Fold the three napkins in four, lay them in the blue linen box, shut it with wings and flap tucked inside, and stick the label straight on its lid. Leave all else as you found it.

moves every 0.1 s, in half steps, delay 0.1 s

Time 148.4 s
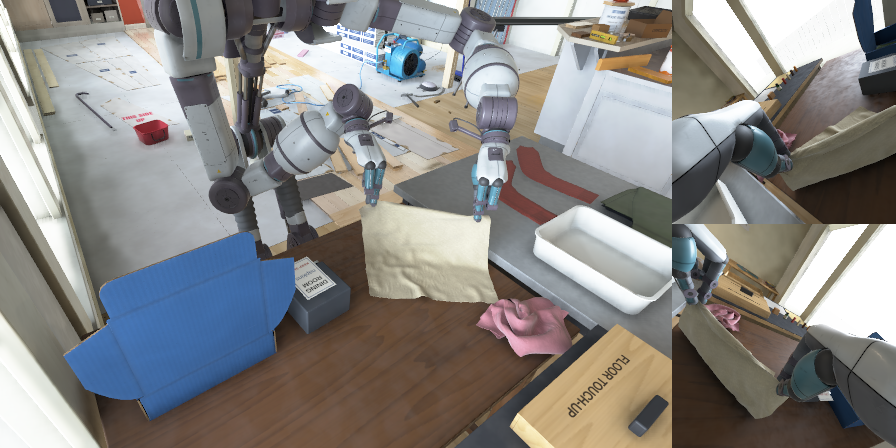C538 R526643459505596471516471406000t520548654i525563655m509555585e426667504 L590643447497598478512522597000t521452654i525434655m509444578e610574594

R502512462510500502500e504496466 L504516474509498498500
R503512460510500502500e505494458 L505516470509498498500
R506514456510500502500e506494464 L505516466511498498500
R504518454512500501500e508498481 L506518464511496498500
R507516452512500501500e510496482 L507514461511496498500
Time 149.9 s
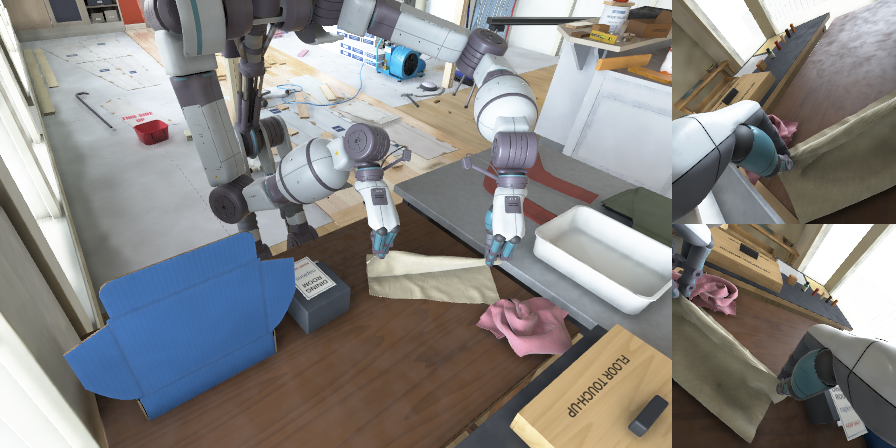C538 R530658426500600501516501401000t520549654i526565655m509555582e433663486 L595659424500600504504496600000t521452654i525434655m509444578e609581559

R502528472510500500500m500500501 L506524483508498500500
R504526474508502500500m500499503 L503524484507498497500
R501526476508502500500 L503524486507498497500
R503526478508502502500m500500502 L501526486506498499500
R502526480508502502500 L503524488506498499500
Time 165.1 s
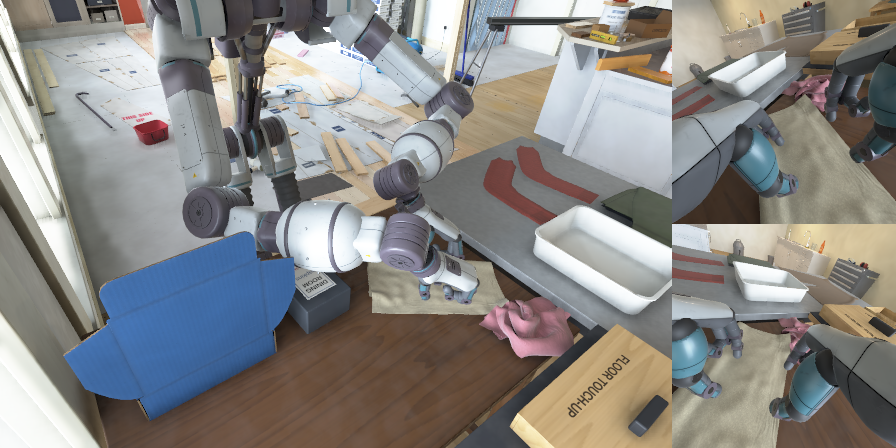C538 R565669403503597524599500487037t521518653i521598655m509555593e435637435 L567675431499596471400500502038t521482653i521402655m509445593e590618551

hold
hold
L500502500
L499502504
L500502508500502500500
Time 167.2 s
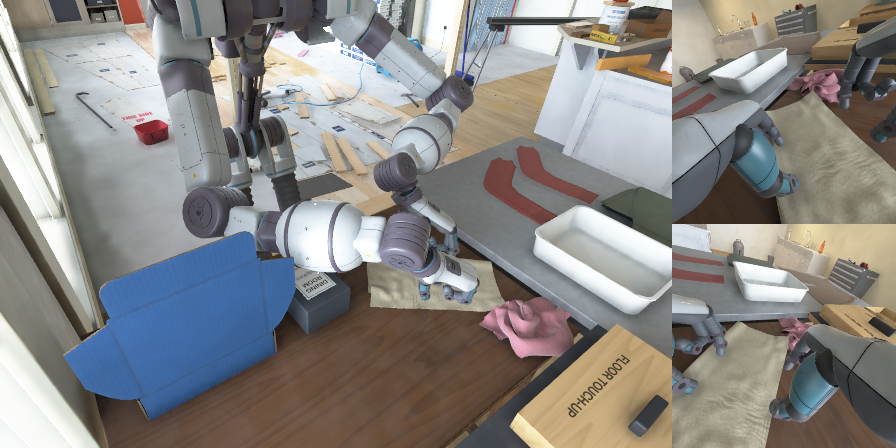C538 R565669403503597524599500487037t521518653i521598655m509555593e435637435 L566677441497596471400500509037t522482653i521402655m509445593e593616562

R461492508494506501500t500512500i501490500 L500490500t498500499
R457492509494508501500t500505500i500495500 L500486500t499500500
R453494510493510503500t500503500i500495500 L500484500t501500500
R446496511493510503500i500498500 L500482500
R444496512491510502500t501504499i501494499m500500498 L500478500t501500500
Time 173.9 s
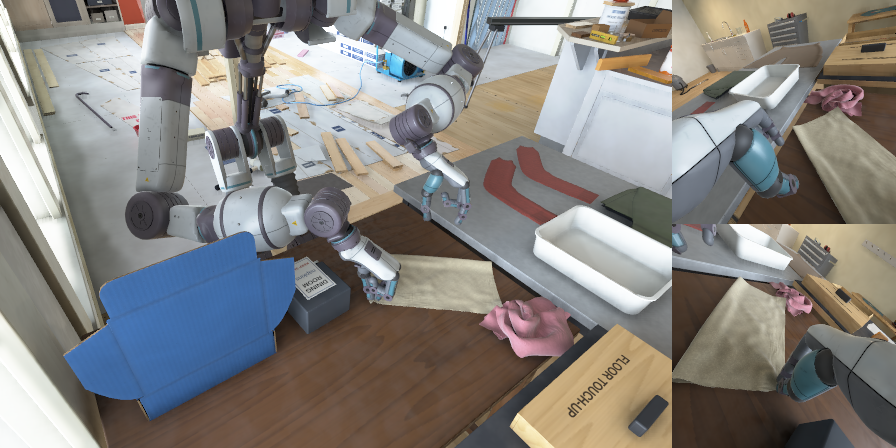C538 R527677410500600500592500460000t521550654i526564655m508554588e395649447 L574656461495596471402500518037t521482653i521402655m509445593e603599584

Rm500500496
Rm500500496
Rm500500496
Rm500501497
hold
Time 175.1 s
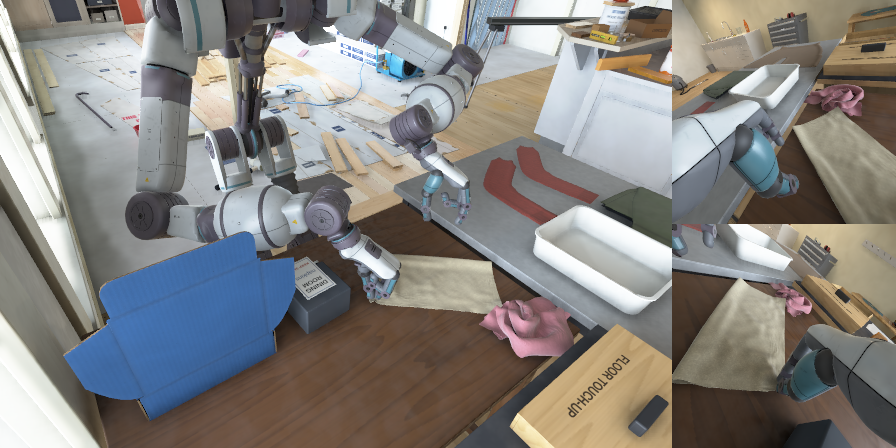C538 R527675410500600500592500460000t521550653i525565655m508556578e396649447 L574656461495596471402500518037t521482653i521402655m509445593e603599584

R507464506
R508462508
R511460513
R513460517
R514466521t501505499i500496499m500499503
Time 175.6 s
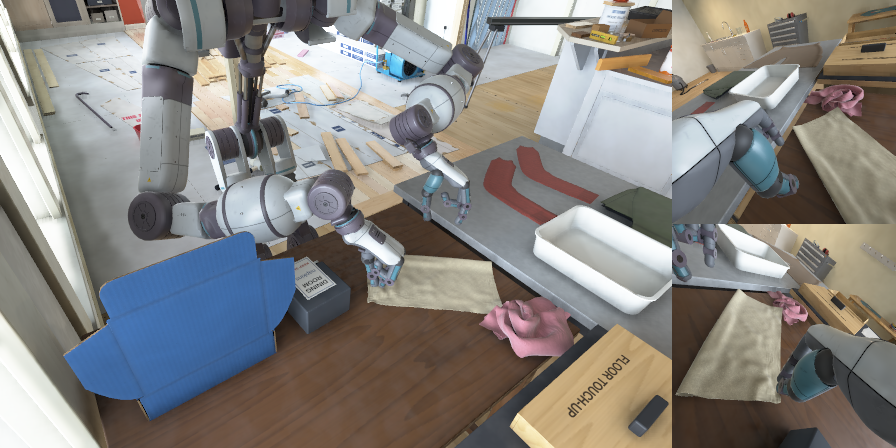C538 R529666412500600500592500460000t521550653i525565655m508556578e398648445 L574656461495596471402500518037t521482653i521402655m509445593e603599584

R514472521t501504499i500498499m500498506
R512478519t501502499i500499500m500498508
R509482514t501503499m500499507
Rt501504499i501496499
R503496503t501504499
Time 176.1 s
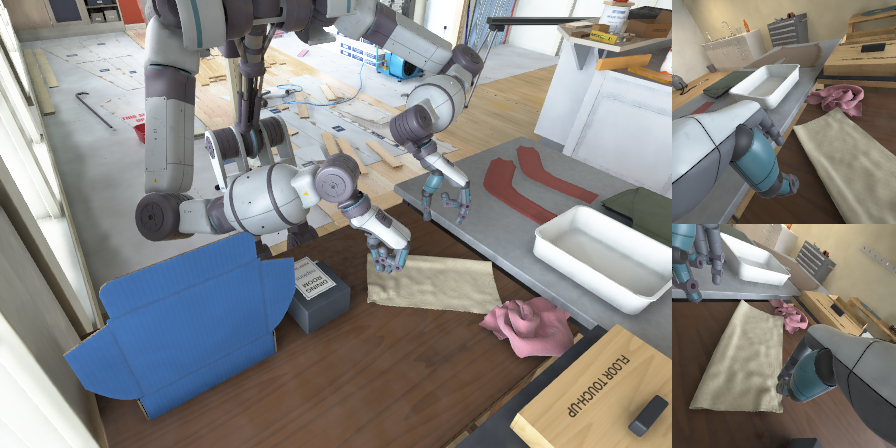C538 R532660417500600500592500460000t521550653i525566656m508554587e403648444 L574656461495596471402500518037t521482653i521402655m509445593e603599584

Rm500501500
Ri500497499
hold
Rt500503499
Ri501497499
Rt501503498
Rm500500499
R502502500t501502499i500498499 L500500498
R511502498502496498500t500492501i498509502m500499501 L497502493
R520500494507492497500t500475501i497525501m500500504 L494504490500498500500
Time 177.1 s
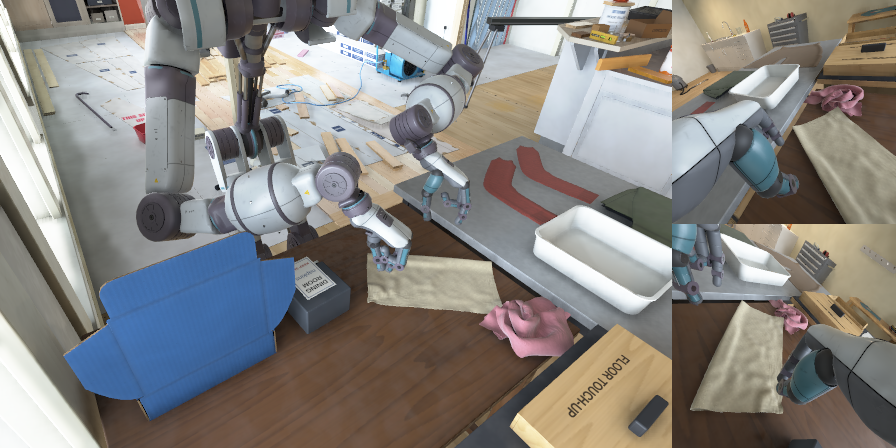C538 R532660417500600500592500460000t521550653i526566655m508555587e404648444 L574656461495596471402500518037t521482653i521402655m509445593e603599584

R525500491509492498500t500468500i497529500m500500506 L493506486
R526502492509492498500i497526498 L491506486500496500500
R528504494509490496500i498513498 L491508484
R530502494511490496500t500496500i499505499 L491508484500496500500
R532504495513490497500 L492510482
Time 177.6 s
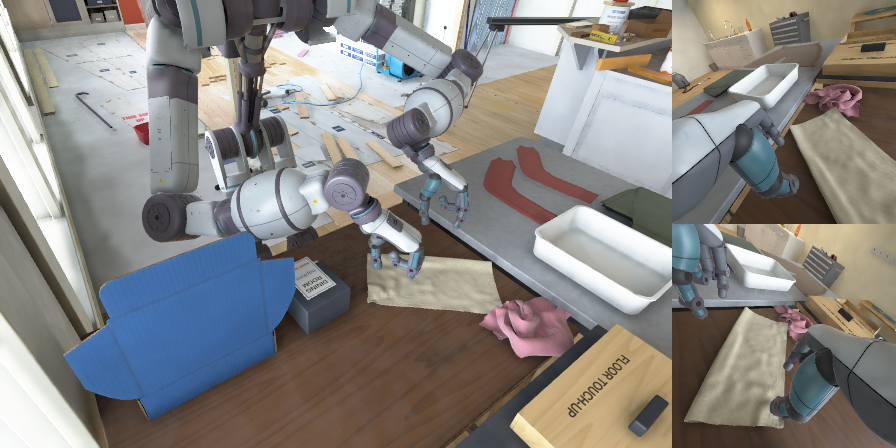C538 R538660416502600507594500467038t521518653i521598655m508554593e408647442 L572657458495596471401500516037t521482653i521402655m509445593e602602580

R534504493513488495500 L490512479500496498500
R534506493513488495500t501501500 L490514479
R536508496512488494500i500499500 L489514477500496500500
R539508499511488496500 L491514475
R541512501509490498500 L490518473500498500500e491514467
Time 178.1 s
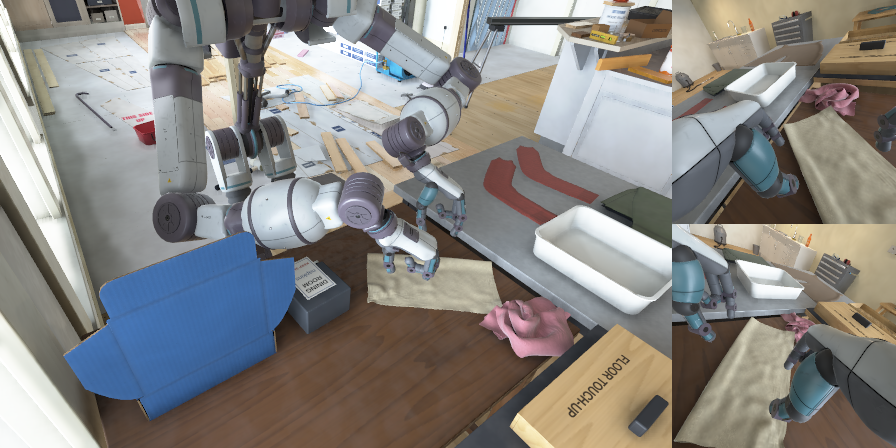C538 R547661415504598518597500477039t521517653i521599655m508555593e416645440 L570660453497596471401500513037t521482653i521402655m509445593e600606573

R542514503507492497500 L490520471500498500500e491514465
R544516504505492497500 L491520467500498500500
R542522505504492499500 L491524469500498500500
R540522505506492499500 L491522469500498500500
R532524503504494499500 L493524476
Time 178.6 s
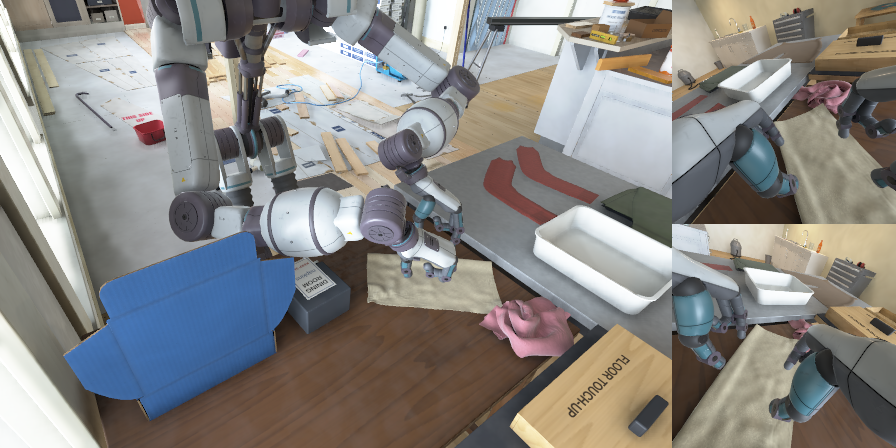C538 R557665416503597524599500485038t522518653i521598655m508555593e426643439 L567665445497596471401500511037t521482653i521402655m509445593e597611565

R526524504504494499500 L494524480500498500500
R518524504504494499500 L497524487
R512522503 L496522489498498500500
R506522501502498498500 L499522494e495506493
R502522500 L500524498e497504495
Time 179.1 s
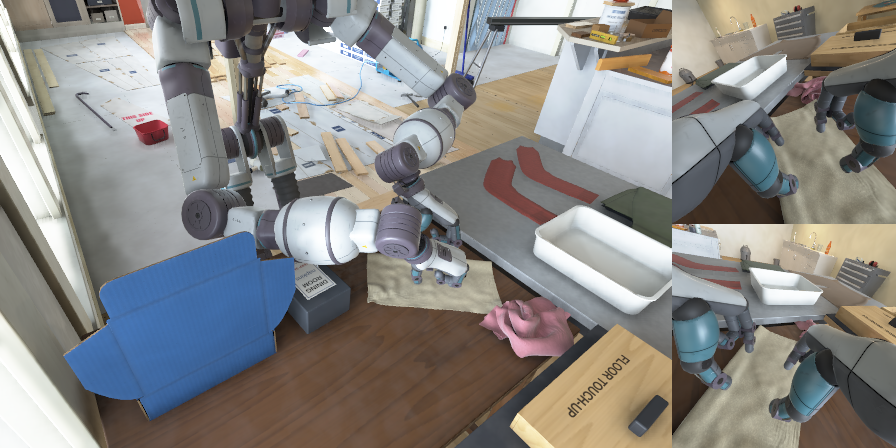C538 R563671416502596528600500490038t522518653i521598655m508555593e433642440 L566671440497596471400500509037t521482653i521402655m509445593e594615561

R500524500 L500522500
R500522502 L498522500
R500514502
L500504500
hold
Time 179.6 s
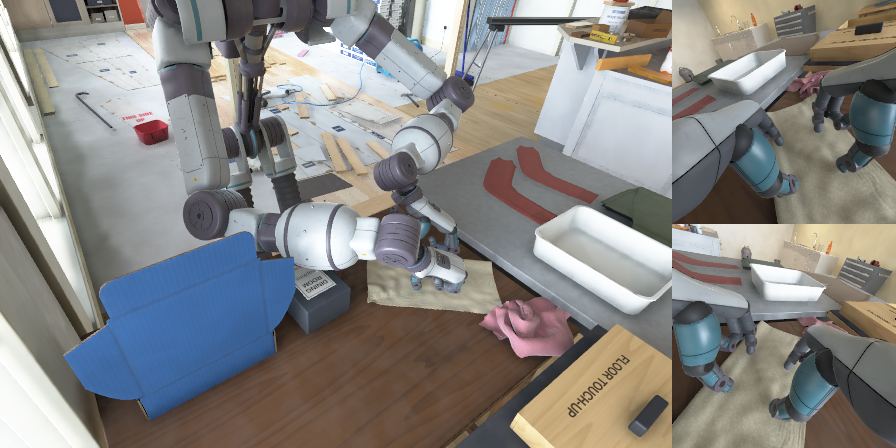C538 R564676417503596529600500491038t522518653i521598655m508555593e432644442 L566676440497596471400500509037t521482653i521402655m509445593e593616560

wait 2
R500502502 L502502500
R500506502 L500504498
R500508502 L500506498
R500508502 L498506498
R500508502 L500506498
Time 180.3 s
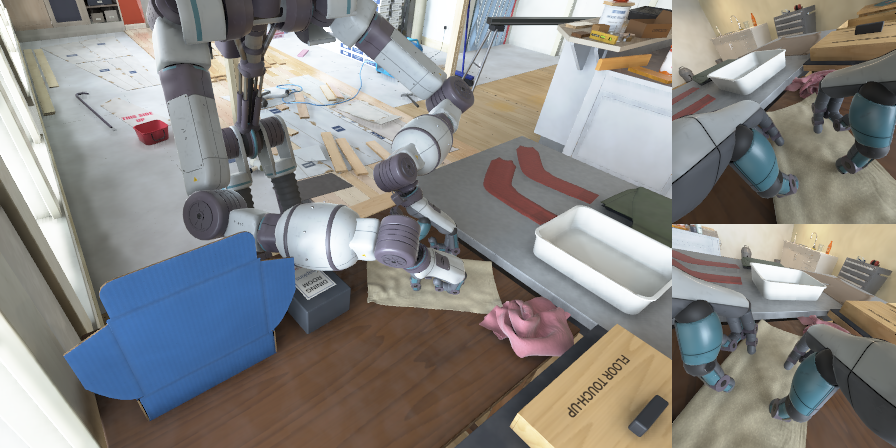C538 R564677417503596529600500491038t522518653i521598655m508555593e432644442 L566677440497596471400500509037t521482653i521402655m509445593e593616560

L500506498
L500506498
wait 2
Rt500502500i500497500 Lt500498500i500503500
Rt500505500i500495500 Lt500495500i500505500
Li500505500
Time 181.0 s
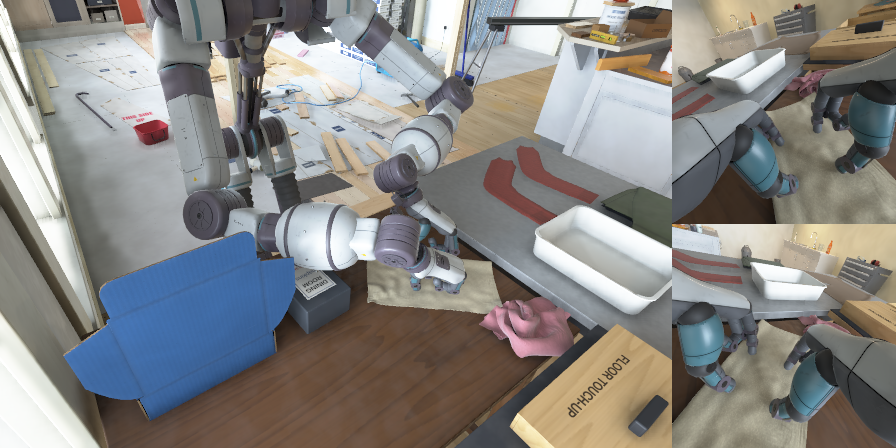C538 R564677417503596529600500491038t521518653i521598655m508555593e433644442 L566677440497596471400500509037t521482653i521403655m509445593e593617560

Ri500495500 Li500506500
R502506500i501494500 Lt500495500i501506500
Rt500505500i501494500 Li501506500
Ri501494500 Li501506500
R500508500t500505500i500494500 Lt500495500i500506500
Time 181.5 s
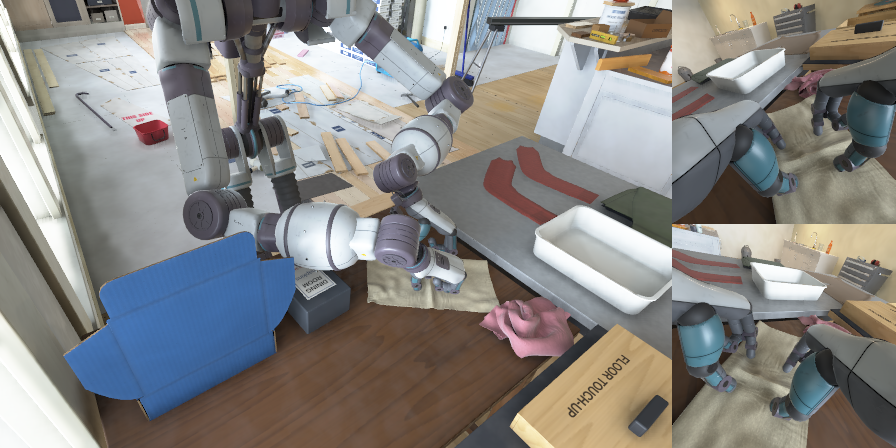C538 R564677417502596529600500491032t521520653i522590655m508555593e433644442 L566677440497596471400500509031t521480653i522412655m509445593e593617560

Rt500505500i500494500 Lt500494500i500506500
Rt500505500i501494500 Li501506500
Rt500506500i501494500 Lt500494500i501506500
Rt500506500i501494500 L502508498t500493500i501506500
R502506500t500507500i501494500 Li501506500
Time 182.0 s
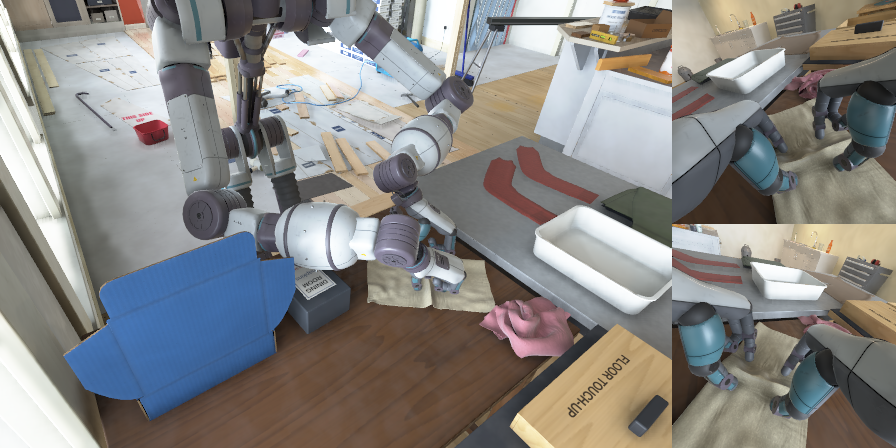C538 R563677417502596529600500491026t522522654i523582655m509555593e432644442 L566677440497596471400499509023t522477654i523420655m509445593e593617560

Rt500507500i501494500 Lt500492499i501506500
R502508500t499508500i500494500 L502506500t500491499i501506500
Rt499508499i500494500 Li500506500
Rt499509499i500494500 L502506500t499493500i500506500
Rt499509499i501494500 L502506498t499494500i500506500
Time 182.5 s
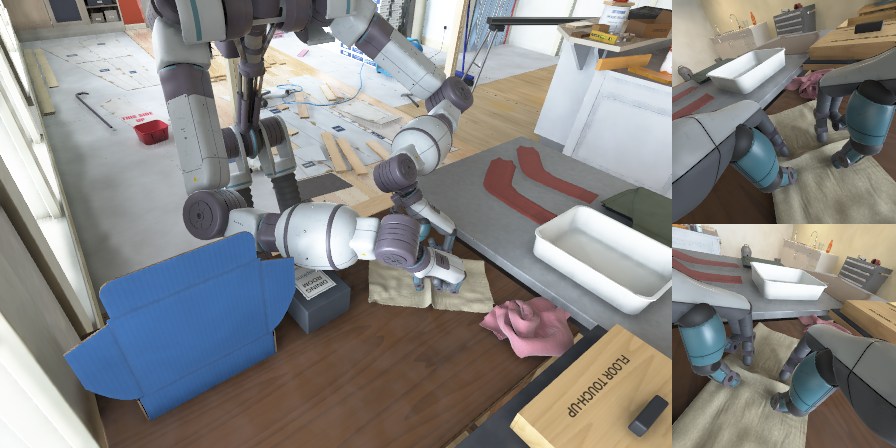C538 R563677417502596529600501491016t522527654i524573655m508555593e432644442 L566677440497596471400500509012t522470653i524429655m509445593e593617560

Rt499508500i501494500 Lt499493500i501506500
Rt499507500i501494500 L502508498t499492500i501506499
R502508498t499508499i501494499 Lt499492499i501506498
Rt499509499i501494498 Lt499491499
Rt499509499 Lt499491499
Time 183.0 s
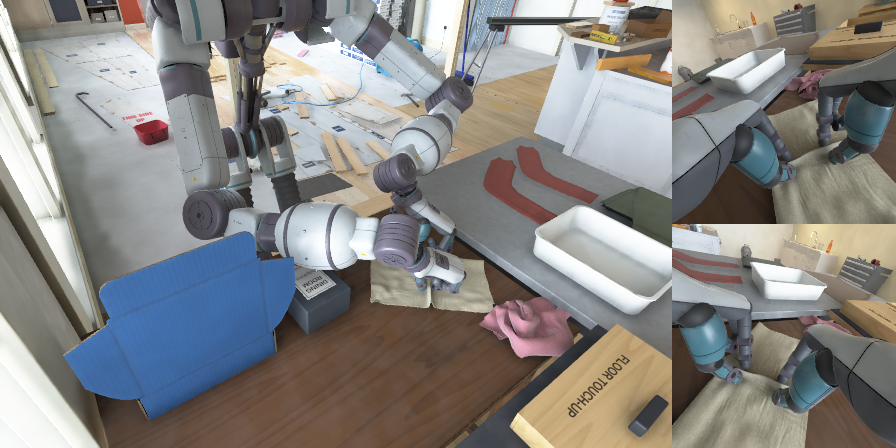C538 R563677417502596529600500491004t523534654i525563655m508555593e432644442 L566677440497596471400500509001t522464654i526439654m509445593e593617560

Rt499508499
Rt498508499 Lt499492499
R502508500t498509499 Lt499492499
Rt499507499 Lt499492499
Rt499509498i500499500m500500499 Lt499491499i500501500
Rt500512497i501495499m500500496 Lt499491499i500497501
Rt500514496i501493497 L504508501t499490499
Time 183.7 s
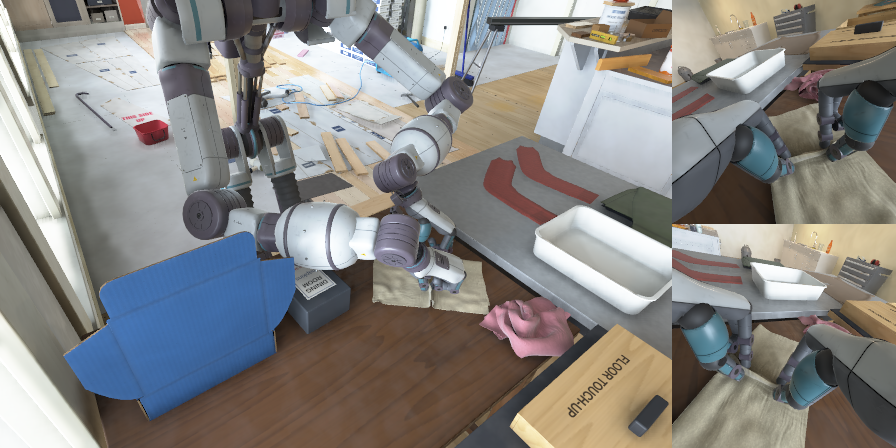C538 R563677417502596529600500491000t522538654i526559653m508555593e432644442 L566677439497595470400500509000t522458654i525437655m509445593e593617560

Rm500500496 Lt499490498i500499500
Rm500500496 Lt499490499
Rm500500496 Lt499492498i500505499
Rm500500496 Lt500489496i501509497m500500497
Rm500500496 Lt500486495i502513496m500501496
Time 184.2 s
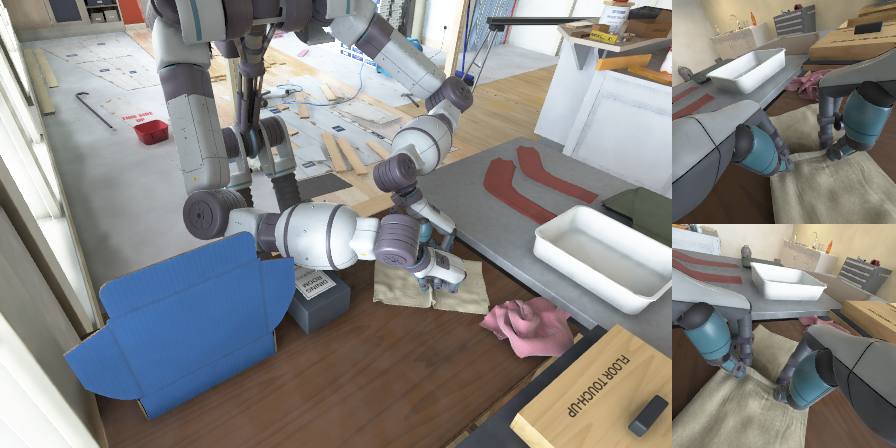C538 R564677417503596529600500491000t522538654i526558653m509555586e433644442 L566677440497595470400500509000t522453655i525432656m509445593e593617560

Rm500500496 L502508500
Rm500500496 Lm500500496
Rm500500497 Lm500500496
Rm500501497 Lm500500496
Lm500500496
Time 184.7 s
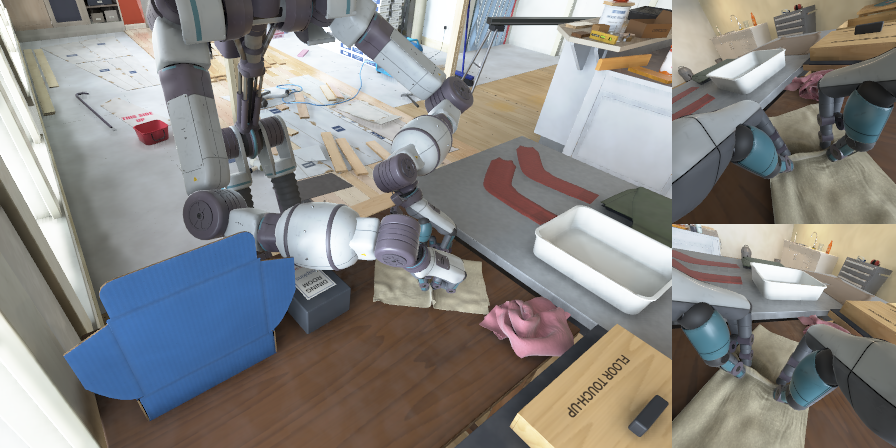C538 R564677417503596529600500491000t522538654i526558653m509555580e433644442 L566677440497595470400500509000t522454655i525434656m509446587e593617560

Lm500500496
Lm500500496
R500510500 Lm500500497
Lm500499497
hold
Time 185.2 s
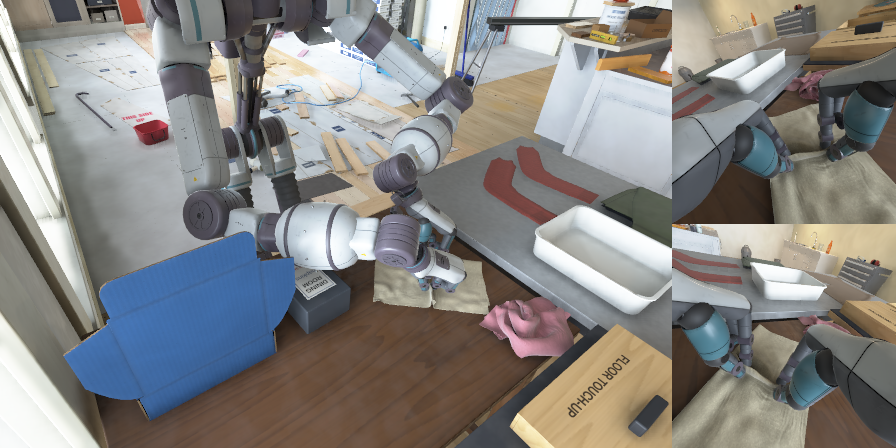C538 R564677417503596529600500491000t522538654i526558653m509556578e433644442 L566677440497595470400500509000t522454655i525434656m509446581e593617560

Lm500499499
R500508500 L502510498
hold
L502508500
hold
R502510500
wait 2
R500502500 L502500500
R500496500 L500492500
R500486500 L500484498
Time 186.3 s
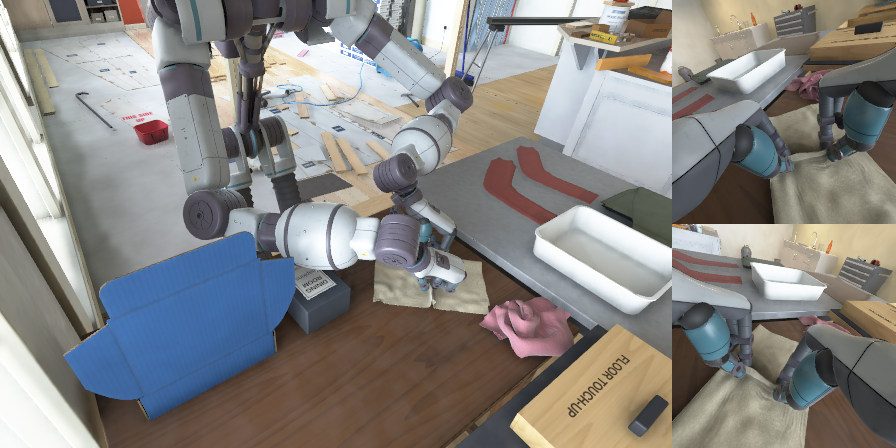C538 R564677417502596529600500491000t522538654i526558653m509556578e433644442 L566677440497596471400500509000t522454655i525434656m509445579e593617560

R500476500t500513497i501495498 L500476500t500488496i501509497
R500468500t500510498i501498500m500500501 L500470500502500498500t500490497i501506498m500500502
R500466500t499509498i500499500m500499503 L500466500m500500503
R500464498t500509498m500499504 L498462498m500501504e508482492
R500462500m500499504 L500460500i501507498e511480496
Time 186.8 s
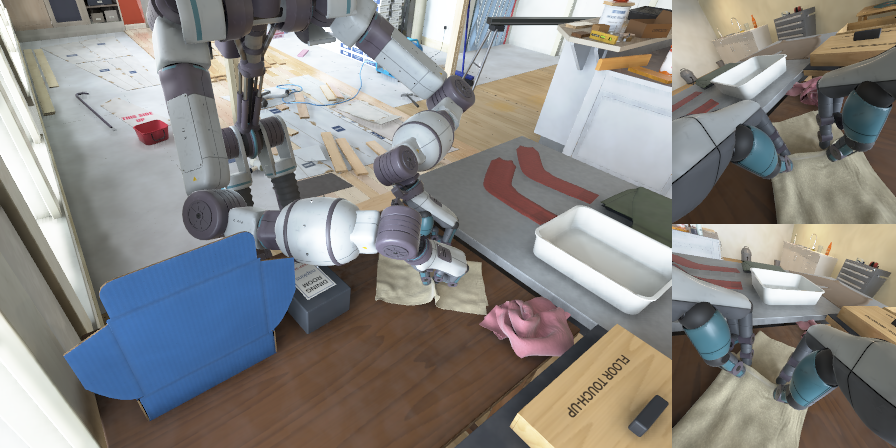C538 R564671417503596529600500491000t522539654i526559654m509555579e433643440 L566671440498596471400501509000t521453654i525433656m509445580e593615559

R500458500 L500458502m500500502e511482496
R498460502502500500500m500500502 L499460504e509488498
R498460502 L498460500500502500500m500500501e509486498
R498460502 L500462500e509486498
R498470502 L500470502e507488497
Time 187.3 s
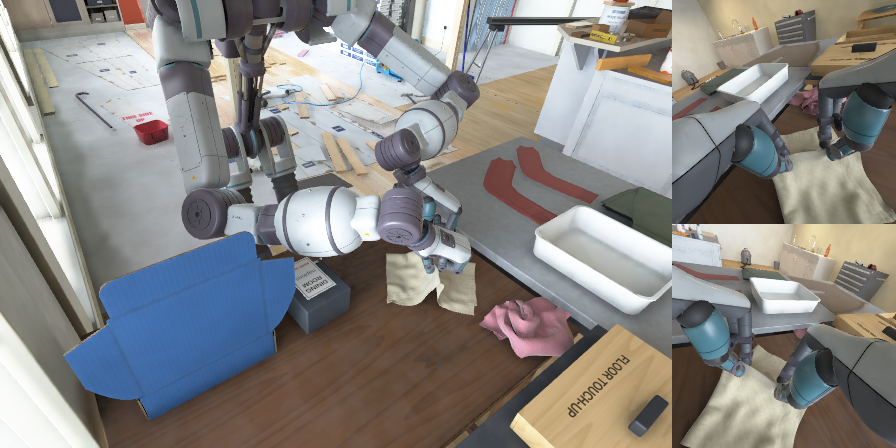C538 R564660417503596529600500491000t521540654i526561654m509555584e433640438 L566660440498596471400501510000t521453654i525433656m509445584e596611558

R500474502500502500500 L500474502
R500476500 L500476500
R500480502 L500482500
R498490500 L498490500
hold
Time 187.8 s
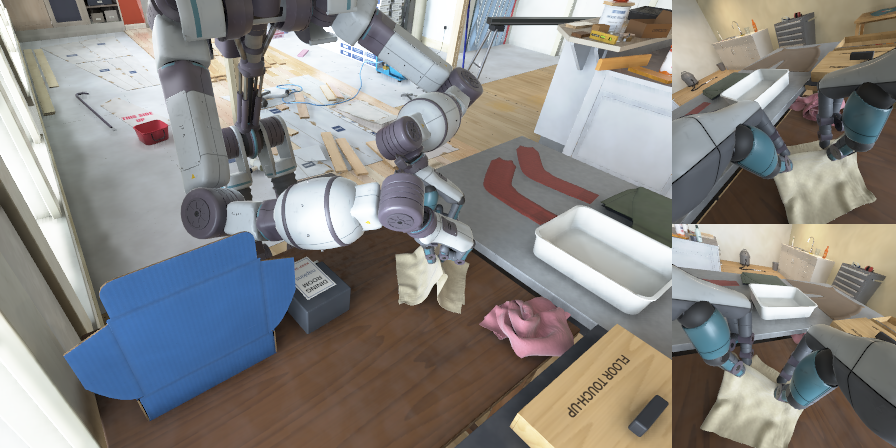C538 R563654418503596529599500490000t521540654i526561654m509555584e434639436 L566653440498596471400501510000t521453654i525433656m509445584e597609558

hold
hold
hold
R500486502500502500500 L500488502500502500500
R498472502 L500474502500504502500
R496460501500504500500 L498462502500506502500
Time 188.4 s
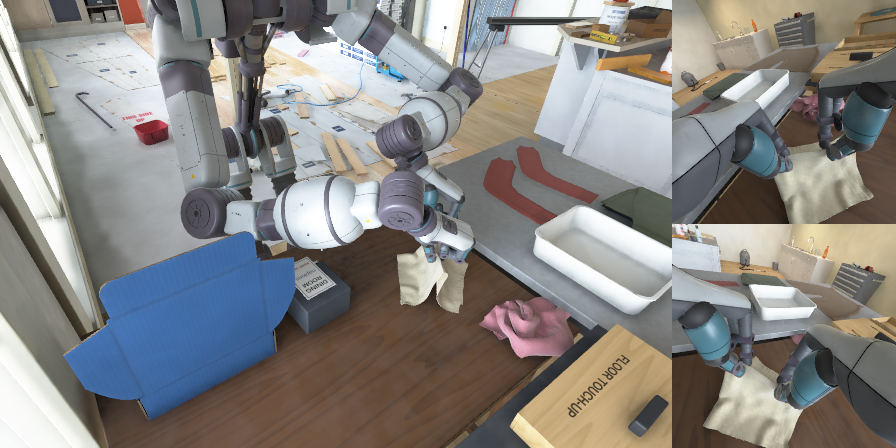C538 R563653418503596529599500489000t521540654i526561654m509555584e434639436 L566652440498596472401501510000t521453654i525433656m509445584e597609558

R493462503 L498460502
R491460502500504502500 L496460501500504500500e511480496
R489458502500506502500 L494456501500506500500e512478494
R485456501500506500500 L492456500500508500500e511478496
R483456502502506500500 L489458502500508500500e509484496
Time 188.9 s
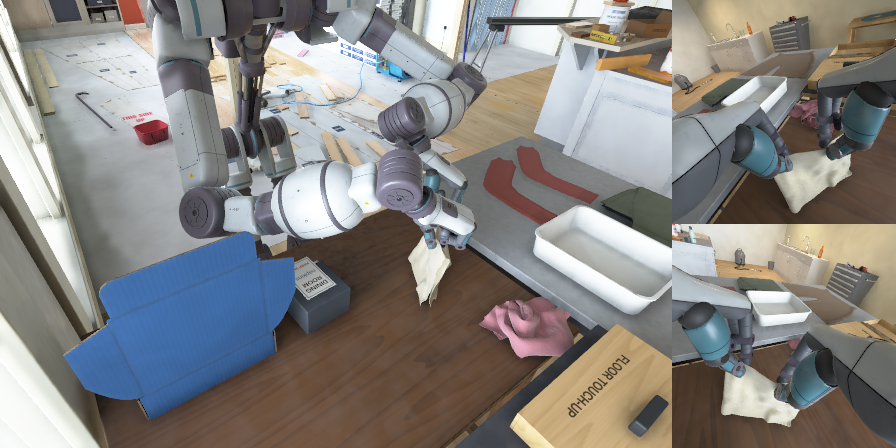C538 R561642418504596529599500485000t521540654i526561654m509555584e434637434 L565642440496596471401500515000t521453654i525433656m509445584e600604557

R481454502502508500500 L489456502500508500500e509482496
R479458503500510500500 L485460503500508502500e507484495
R473462502500512500500 L482460500500512502500
R467464503500514502500i501496498 L478464499500514500500
R461466499500514502500 L472466498500516500500
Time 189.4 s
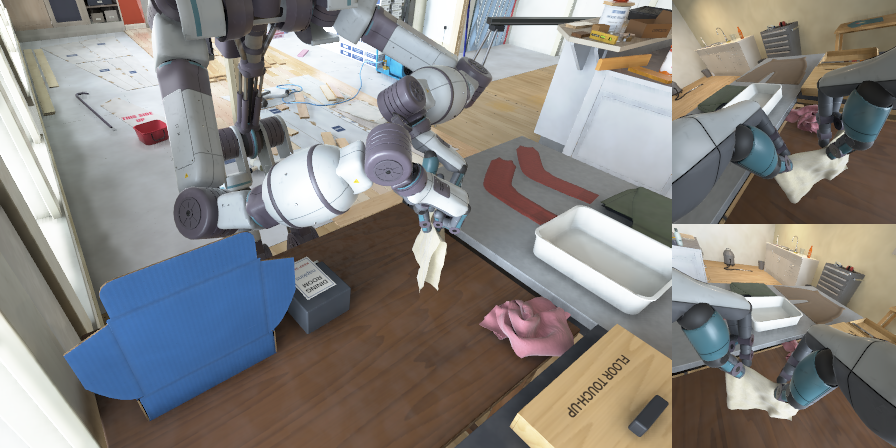C538 R556632419507596529597500478000t521540654i526561654m509555584e431636432 L561632441493596471403500522000t521453654i525433656m509445584e602600557

R457468499500514500500 L466468496500516500500
R453472498502514500500t501507498i501494498m500500499 L464472494500516500500
R449476499502514500500t500506499i500495499 L462474494500514500500
R449480499500514502500 L462480494500514502500
R453482500500512502500m500500501 L464482496500512502500e500492482
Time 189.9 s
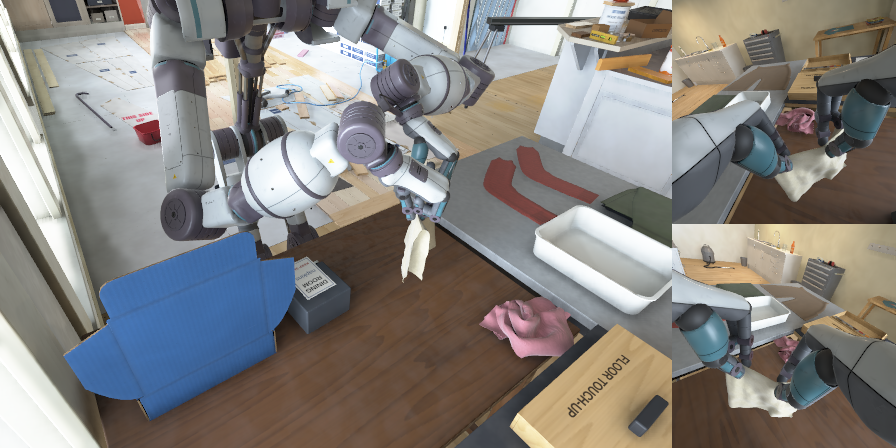C538 R546624419510595528594500465000t521542654i526562654m509555583e423637431 L553624440490596472406500535000t521453654i525433656m509445584e602598553

R455486498500510502500 L464486496502512500500e499492479
R458490497500510500500 L466488495500510500500e497496479
R458492497500508500500i501495498 L469492493500510500500
R462496498502508500500 L472496496500508500500
R478496499 L482496498
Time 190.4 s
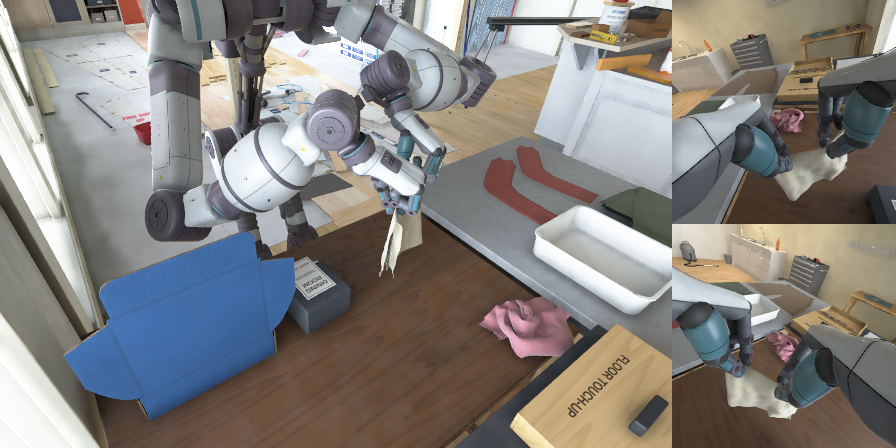C538 R534621419513596526590500456000t521542654i525562654m509555584e414639432 L544621439487596474410500544000t521453654i525433656m509445584e602597549

R492498500
R500500500
hold
L500500500
hold
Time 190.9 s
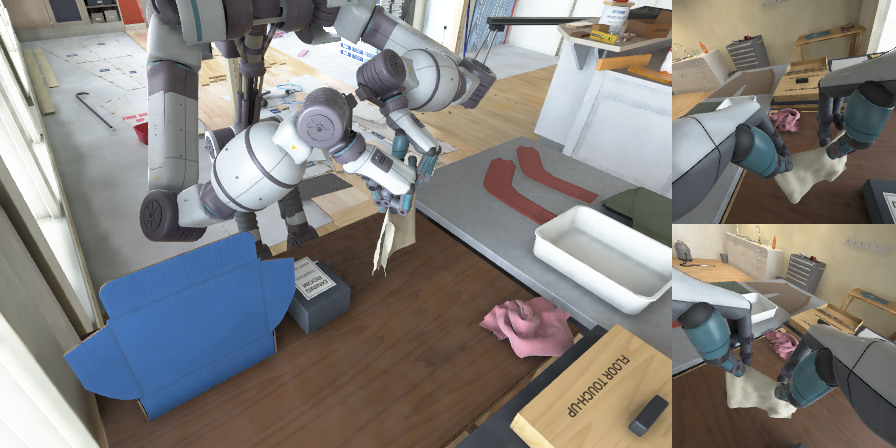C538 R531620419513595527589500455000t521542654i525563654m509555584e412639432 L542620439486596474411500546000t521453654i525433656m509445584e601598547

hold
hold
hold
hold
hold
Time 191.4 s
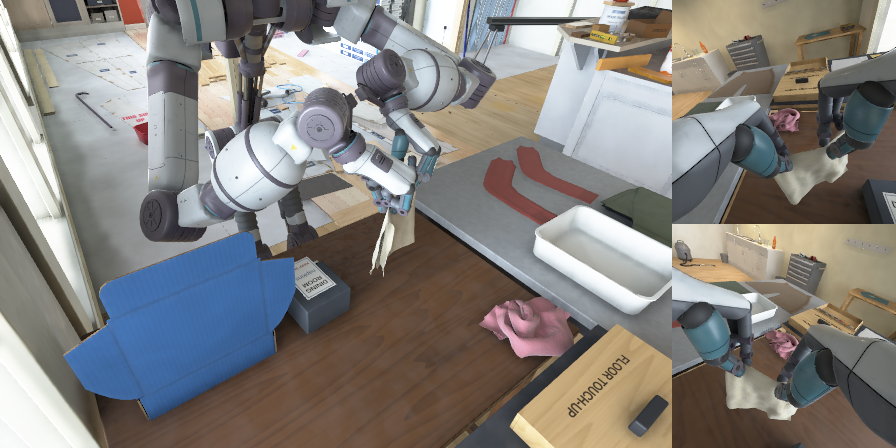C538 R531620419513595527589500455000t521542654i525563654m509555584e412639432 L542620439486596474411500546000t521453654i525433656m509445584e601598547

hold
hold
hold
hold
hold
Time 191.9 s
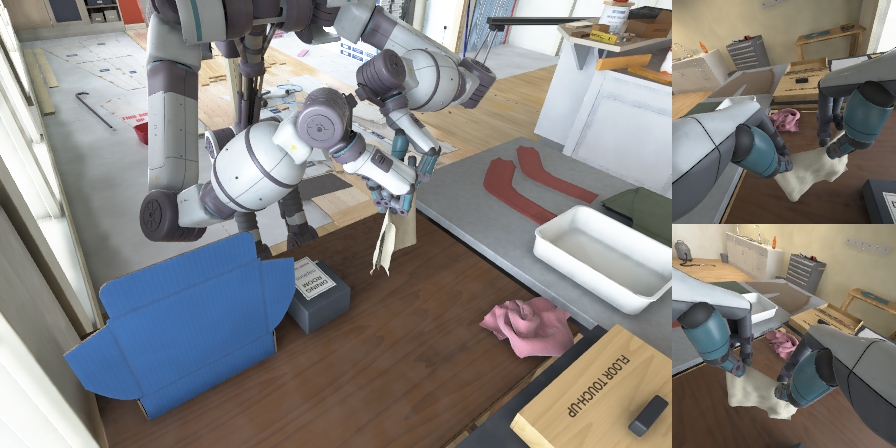C538 R531620419513595527589500455000t521542654i525563654m509555584e412639432 L542620439486596474411500546000t521453654i525433656m509445584e601598547

hold
hold
hold
hold
hold
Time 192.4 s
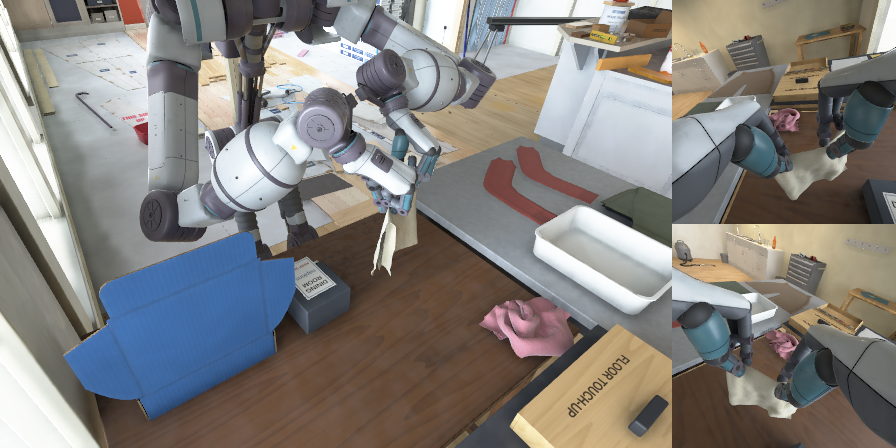C538 R531620419513595527589500455000t521542654i525563654m509555584e412639432 L542620439486596474411500546000t521453654i525433656m509445584e601598547

hold
hold
hold
hold
hold
hold
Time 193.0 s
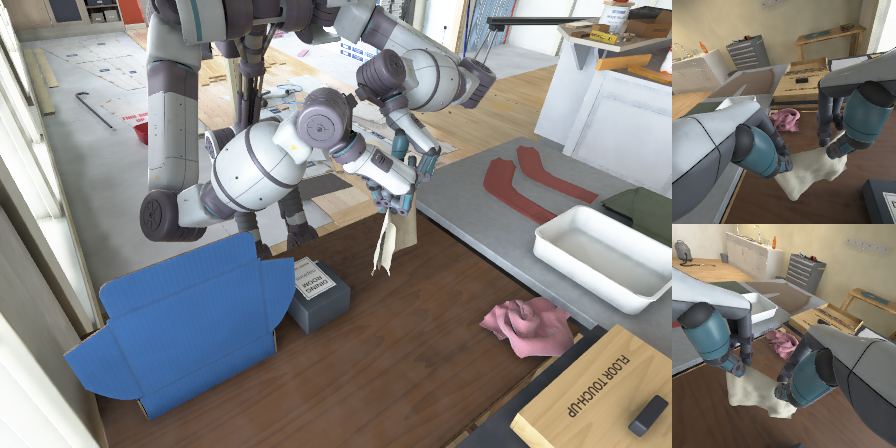C538 R531620419513595527589500455000t521542654i525563654m509555584e412639432 L542620439486596474411500546000t521453654i525433656m509445584e601598547

hold
hold
R496500499 L498500500
R482498498500504500500 L484498497500504500500
R464496496500508502500 L471498493500508500500
R452496495500510502500 L461496491500510500500
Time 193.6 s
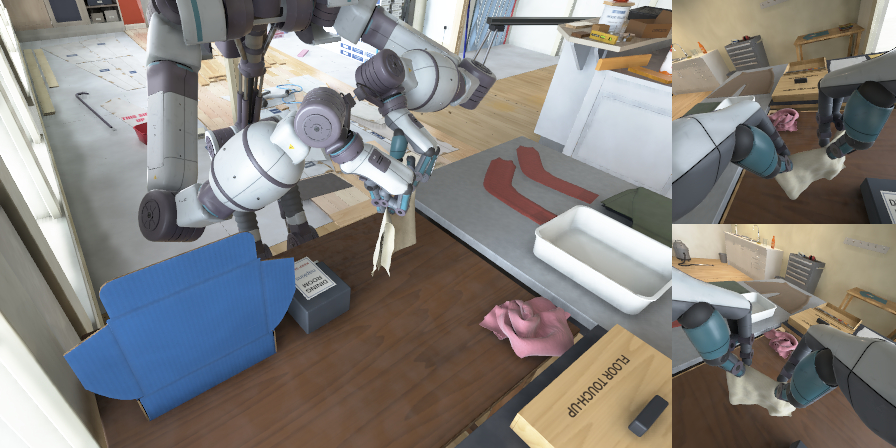C538 R529620418514596526588500453000t521542654i525563654m509555584e411639432 L540620438486596474412500547000t521453654i525433656m509445584e601598546

R450496495500510500500 L459494491500510500500
R450496495500510500500 L459494491500510500500e492500470
R452496495500510500500 L459496491500510500500e492498470
R452496493500510502500 L459496489500510500500
R453496491500510500500 L458496486500510500500t500489497i501509497
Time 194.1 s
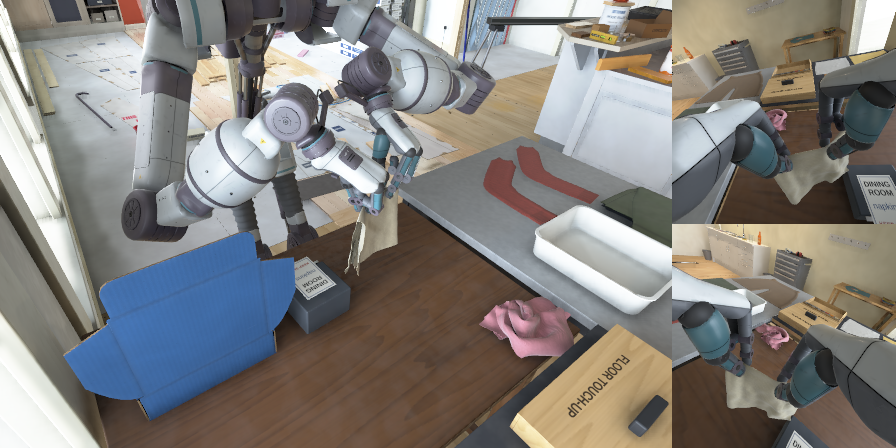C538 R517619417516596524584500445000t521542654i525563654m509555584e400640434 L529619436484596475416500555000t521453654i525433656m509445584e598599539

R451496491500510500500 L458496486500510500500t500491498i501507498
R449498491500510500500 L456498486500510500500
R449498489500510502500 L458496485500512500500
R450498487500510502500 L457498482500512502500e487500466
R450498485500510502500 L457498480500510502500i501508498e486498464
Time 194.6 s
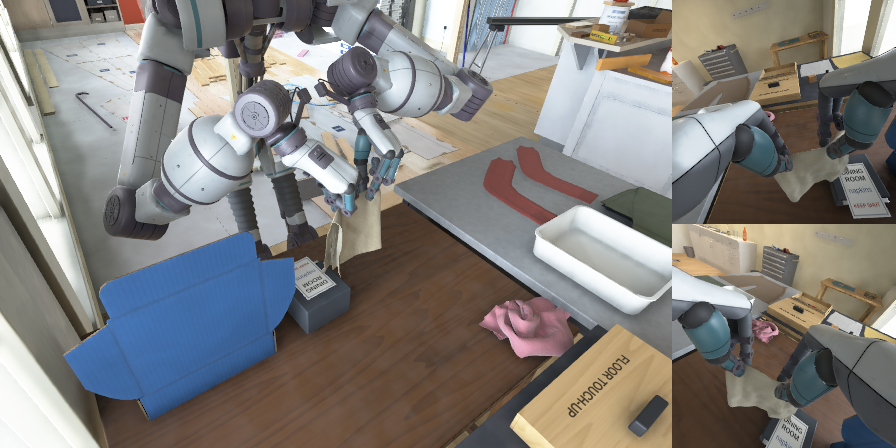C538 R505618415518596523578500438000t521542654i525563654m509555584e389640436 L519618433482596477422500562000t521453655i525432656m509445584e594601531

R451500483500508500500 L455500480500508500500t501490497i502509498e480502461
R449500480500506500500e455498517 L454500477500506500500i501508498m500500499e475504457
R448500478500506500500 L452502475500506500500
R446500478500506500500 L452500475500506500500t500490497
R446500476500506500500 L453500473500506500500m500500501
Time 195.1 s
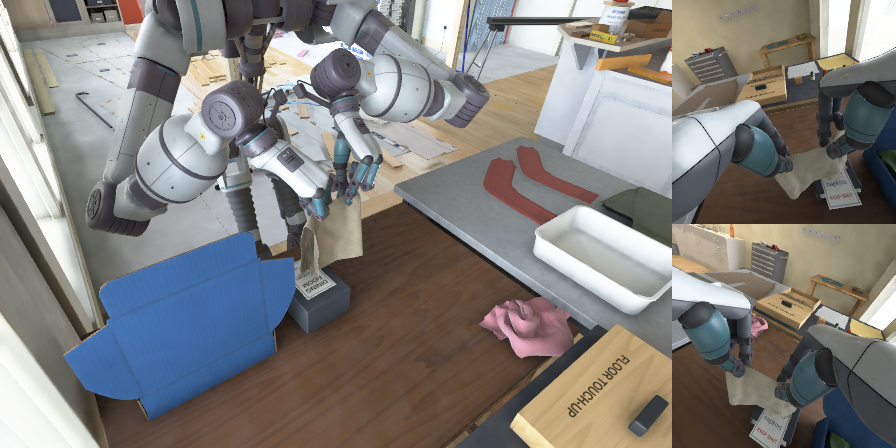C538 R492618411520596521574500433000t521542654i525563654m509555584e378640439 L507618427480596478426500567000t521454655i525434656m509445583e589601521

R446500476500508502500 L451500471500508500500
R446500474502508502500 L449500470500508500500t500488497i501508498e472498453
R445500473500506500500 L449498470500506500500t501487496i502509497m500500499e472496453
R445500473500506500500 L449500470500506500500t501486496i502510497m500499497e469498454
R443500473500506500500 L447500470500508500500t501486496i502511496m500500497e466502458
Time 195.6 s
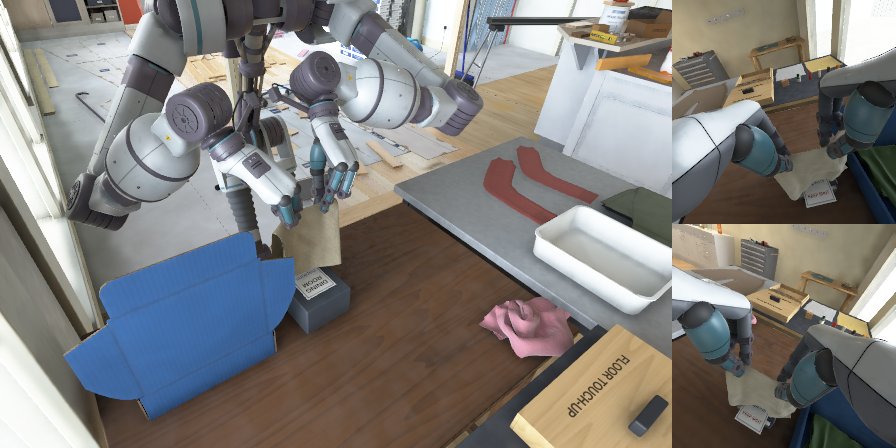C538 R479618404521596520570500429000t521542654i525563654m509555584e365638443 L494618420479596480430499571000t522453655i525433656m509445584e581602509

R443498473500508500500 L447500470500508500500t501486496i502513496m500499497e466500458
R443500473500508500500 L447498470500506500500t501485496m500500497e464500457
R442500475500506502500 L449500472500506500500m500499498e464500459
R444500475500506502500 L449500472498506500500e466500462
R444500477500508502500 L448500474498508502500i501512496e465500463
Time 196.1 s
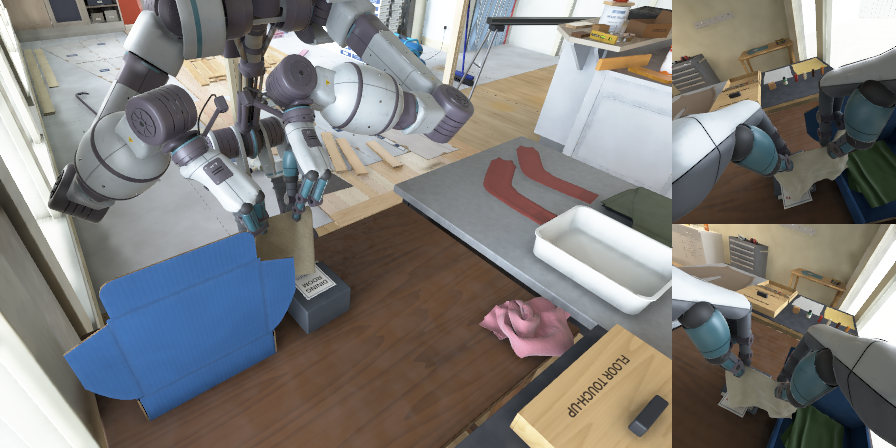C538 R464618398522596519566500425000t521542654i525563654m509555584e354635448 L481618413478596482435499576000t522453655i526433656m509444579e572602498

R443500479 L448500476i501513496e464500467
R442500483498506502500 L448500478500506502500e464502469
R442500485497504503500 L445500481497506503500e463502471
R441502487497504503500 L444502483t501484495
R439498486497504503500 L446500486495504503500
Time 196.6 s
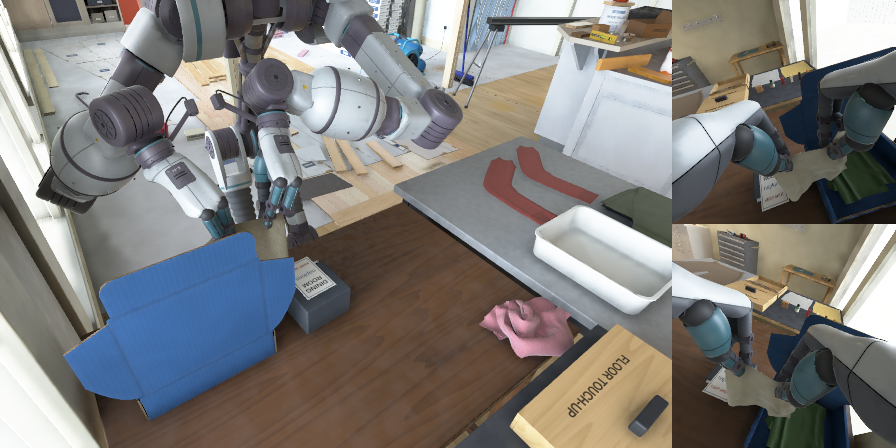C538 R450618394521596517562500421000t521542654i525563654m509555584e345634455 L467618407475595482439499579000t522453655i525433656m509444579e563602489

R439500488497504505500 L443502487497504505500
R441500491497504505500 L444504492497504505500t501485495i502512496
R442500493497504505500i501494498e477500530 L444502494497504503500t501484495i502513496e466504478
R444500496e480502533 L448500494497504503500e468500478
R445502498499504504500t501506498i501493498 L449500497497504503500e469502481
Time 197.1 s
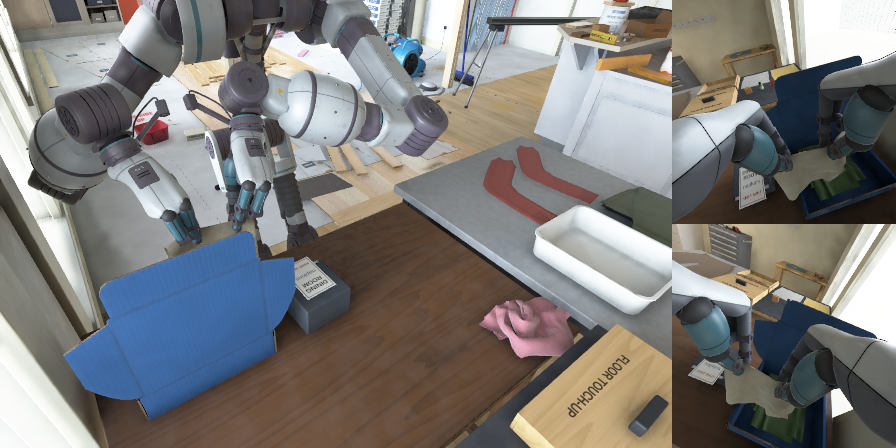C538 R435618391519597513559500419000t521542654i526563654m509555584e337632462 L453618405472594480441499581000t522453655i525433656m509444579e553604483

R449502501497504503500i501494498 L451502499497502503500e469506485
R450502505497504503500i501493498m500500499 L452502504497502503500e471504485
R449500507i501495498 L451502508496502501500e476486478
R448504513498500502500t500507498 L450504511e482466469
R449508517t500507498 L449508515496500499500e483456465
